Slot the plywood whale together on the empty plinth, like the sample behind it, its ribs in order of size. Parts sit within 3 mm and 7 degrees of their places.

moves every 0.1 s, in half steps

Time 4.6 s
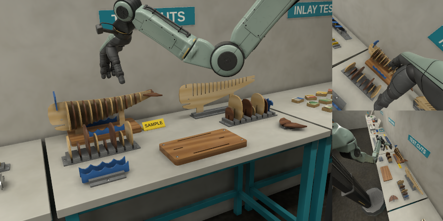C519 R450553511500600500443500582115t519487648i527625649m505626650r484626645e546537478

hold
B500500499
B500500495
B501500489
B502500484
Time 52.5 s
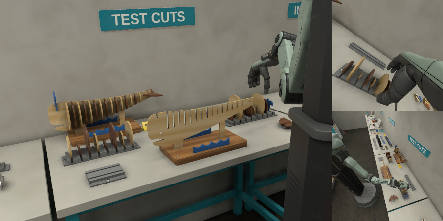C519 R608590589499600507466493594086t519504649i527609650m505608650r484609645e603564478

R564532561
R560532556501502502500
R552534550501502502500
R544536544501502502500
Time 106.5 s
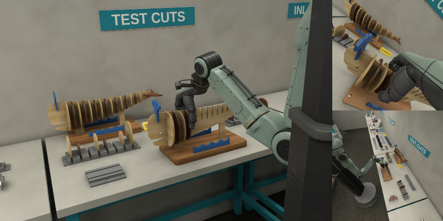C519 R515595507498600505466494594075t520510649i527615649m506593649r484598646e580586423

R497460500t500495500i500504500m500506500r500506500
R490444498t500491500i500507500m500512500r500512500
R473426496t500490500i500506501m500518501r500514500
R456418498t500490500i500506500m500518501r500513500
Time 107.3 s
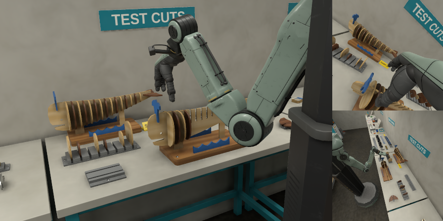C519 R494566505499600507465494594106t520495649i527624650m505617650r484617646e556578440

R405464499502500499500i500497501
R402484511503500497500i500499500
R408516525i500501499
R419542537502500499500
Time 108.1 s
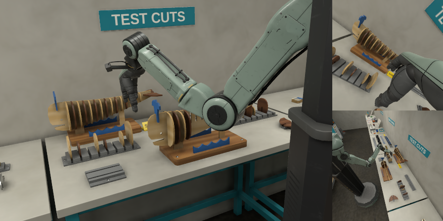C519 R462582519504600508465494594102t520495649i527615652m505617650r484617646e538568447

R475576545i501506498
R484562537
R491542526503498500500
R496528517i500505498
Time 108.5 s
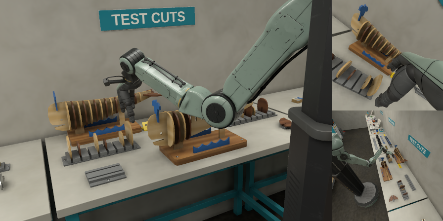C519 R458593526504600509465493593102t520495649i527616652m505617650r484617646e538567449

R499516508501500502500i500505498
R500510506i500505498
Ri500505498
Ri500505498
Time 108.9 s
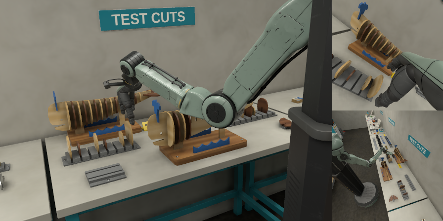C519 R458595527504600509465493593102t520495649i527616652m505617650r484617646e538567449

Ri500505498
Ri500505498
R500506500t500502500i500506498m500499500
R501534502t500505500i500503498m500495500r500496500
R501560502t500508500i500499498m500492500r500493500
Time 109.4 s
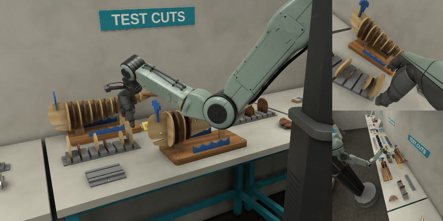C519 R458600527504600509465493593096t520499649i527615652m505614650r484615646e539568449

R503564500t500510500i500496498m500490500r500490500
R502552499t500511500m500489500r500490500
R502534499t499504500i500495499m500495500r500491500
R500516500501500502500t499504500i500493500m500495500r500496500
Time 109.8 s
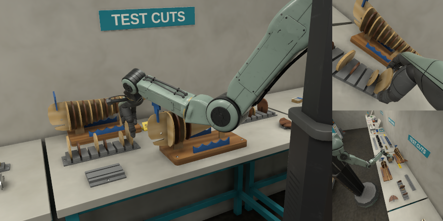C519 R458610527504600509465493593079t520508649i527609650m506603650r484603646e541570447

R500506500t500503500i500491500r500497500
Rt501500500i501500500m499500500
Rt501510500i500496500m500499499
Rt501520499i500491501m500496499
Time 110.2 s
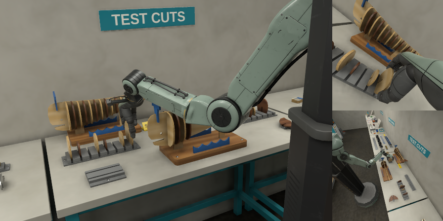C519 R458611527503600509465492593075t519510649i527608650m505601649r484601646e541570447

Rt501526498i499486500m500493499
Rt502521498m500496499
Ri499483500m500495500r500497500
Rt502514499i500485500m500498500r500496500
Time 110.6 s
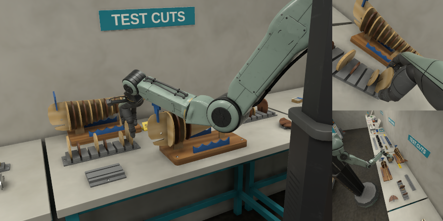C519 R458611527503600509465492593069t519514649i527610650m505594649r484599646e541570447

Ri500482500
R500494500t502521498i499479500m500498500
R500486500t502523497i499479500
R498478501t502525496i499477499m500496499r500498500
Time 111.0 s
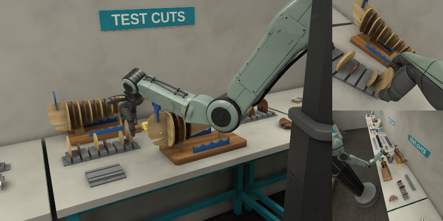C519 R458609527503600509465492593068t519514649i527610650m505592649r484597646e541570447

R501472502
R510460499
R520446496
R533428493
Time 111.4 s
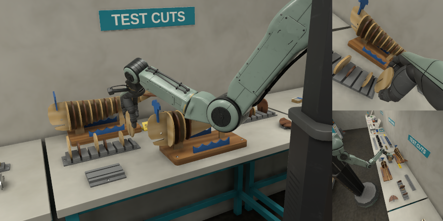C519 R461599527503599510465492593066t519514649i527610650m505589648r484595646e541570448

R543416492
R555414493
R563420494t504525497i499476499m500500501
R573428494
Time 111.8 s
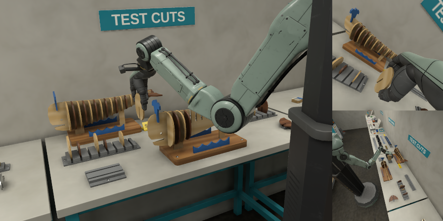C519 R473580525502599510465491593066t519514649i527609650m505589648r484595646e544571448

R580434496
R587444498
R592456498
R597464494
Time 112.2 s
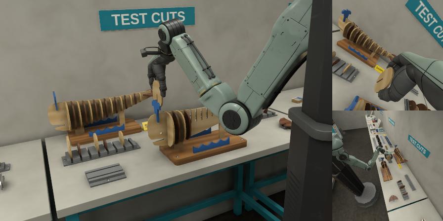C519 R493569524502599510465491593066t519514649i527609650m505589649r484595646e550574450

R599470487
R597480476497500497500
R593488464
R573500457
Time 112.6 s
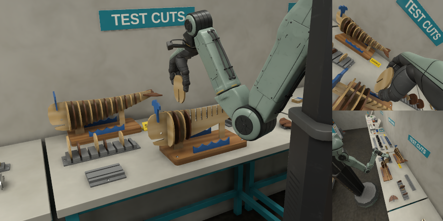C519 R513565518502600510465492593066t519514649i527609650m505589649r484595646e560578447

R552510456
R531512466
R516510479
R508508488
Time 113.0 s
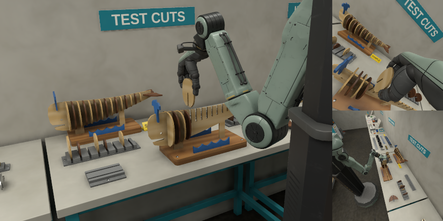C519 R520567511503600509465492593066t519514649i527609650m505589649r484595646e566581441

R504504492
hold
hold
hold
R502502499500502500500
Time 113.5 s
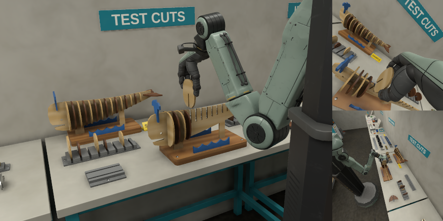C519 R520567510503600509465493593066t519514649i527609650m505589649r484595646e566581440

R503506495
R503506495
R502508496
R500514500
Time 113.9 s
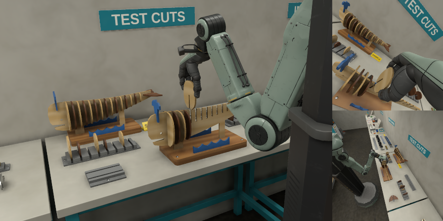C519 R520568509503600509466493594066t519514649i527609650m505589649r484595646e567582439

R498522501
R500540500
R502556499
R502554499
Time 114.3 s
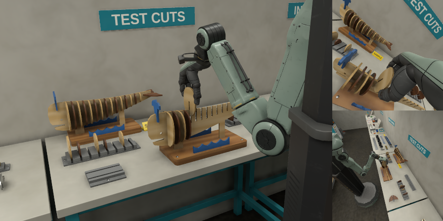C519 R520576510503600509466493594066t519514649i527610649m505589649r484595646e572584434

R500544500
R500534500
R500526500
R500520500
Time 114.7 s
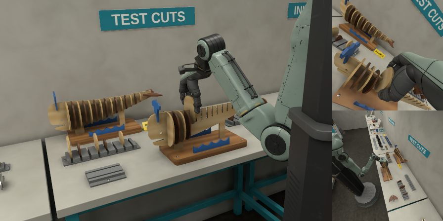C519 R520583510503600509466493594066t519514649i527610649m505589649r484595646e575585429

R500514500
Rt504525497
R500506500
hold
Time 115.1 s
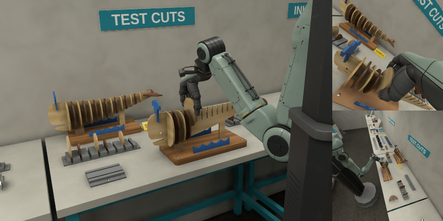C519 R520585510503600509466493594067t520514649i527609649m505589649r484595646e576585428

hold
R500534500
R500562500
R500560497
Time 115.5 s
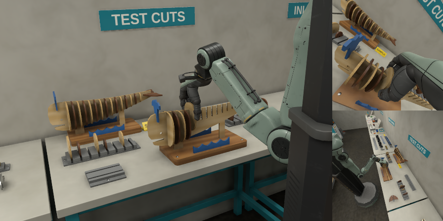C519 R520591510503600509466493594067t520514649i527609649m505589649r484595646e579586425

R500542497
R500526500
R500516500
hold
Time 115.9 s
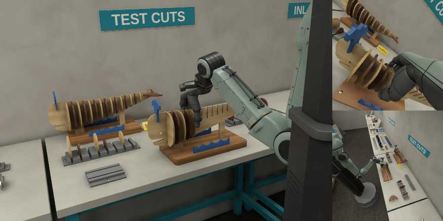C519 R520596509503600509466492594067t520514649i527609649m505589649r484595646e581586422

R500508500500502500500
R500508500
hold
Rt503519498i499482500
R500506500t501506500i500494501
R500504500t500499500i500501500
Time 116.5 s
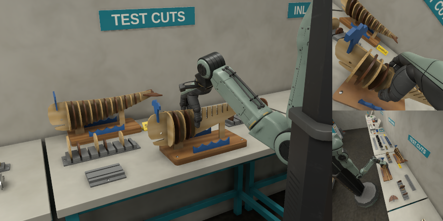C519 R520596509503600509466492594068t520513649i527611649m505589649r484595646e582586422

R500502500m500501500r500501500
R500498500t500499500m500502500r500502500
R500490500t500499500i500500501
R503482503t500497500i500502500m500504500r500504500
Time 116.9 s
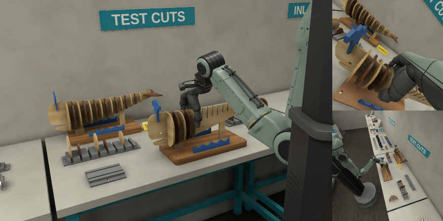C519 R520595509503600509466493594072t519511649i527612650m505591649r484597646e581586422

R513470515t500493500i500506500m500509500r500509500
R526458528t500491500i500508500m500516501r500513500
R542448543t500490500i500509500m500518501r500513499
R553444557t500492500i500502501m500514501r500509499
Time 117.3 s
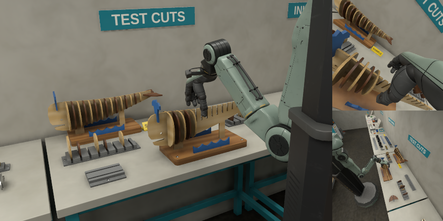C519 R528585517503600509466492594096t519501649i527623650m505610650r484612645e578585428

R562450565500500500500i500501500m500507500
R568462568498500501500i500499500r500502500
R570472572i500499500
R572480573501500502500i500498500
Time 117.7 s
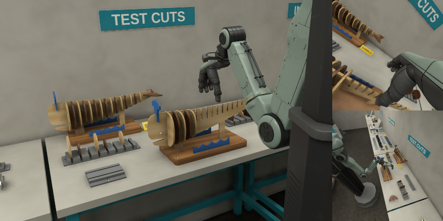C519 R543577532502600508466493594101t519497649i527621650m505614650r484615645e577583442

R573488575501500502500t500501500i500498500
R573494575500500503500i500498500
R573500575i500498500
R574506573i500497500
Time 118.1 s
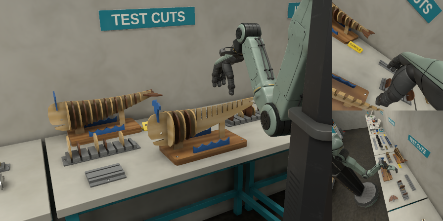C519 R559577549500600508466493594099t519498649i527618650m505614650r484615645e581579453

R573508572500500500500i500497500
R573510572501500502500i500497500
R573512575501502502500
R573514575501502502500
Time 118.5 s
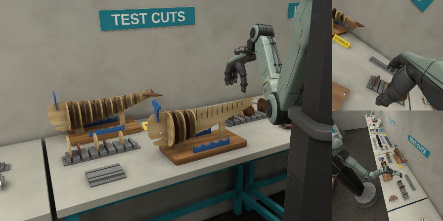C519 R575579565498600507466493594097t519498649i527614650m505614650r484615645e588575464

R570518574501500502500
R567526574
R562536574500500500500
R553544570
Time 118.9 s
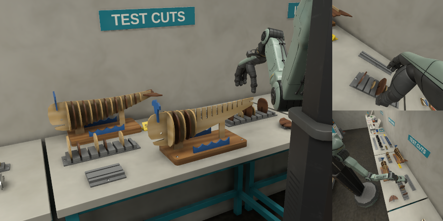C519 R590586582497600506465494594097t519498649i527614650m505614650r484615645e595568474

R539550559501500502500
R524550545
R509540526
R497528513
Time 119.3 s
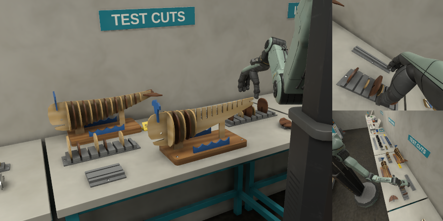C519 R595595590496600506465493594097t519498649i527614650m505614650r484615645e598564479

R495516507
R497510503
hold
hold
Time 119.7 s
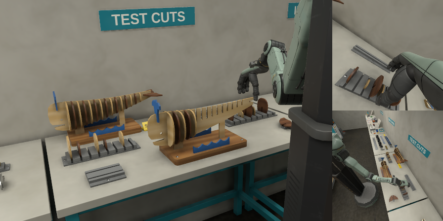C519 R595597591497600506466493594097t519498649i527614650m505614650r484615645e598564479

hold
R499532498t500503500i500497500m500497500r500496500
R499562498t500507500i500494500m500493500r500493500
R499564498t500509500i500491500m500490500r500490500
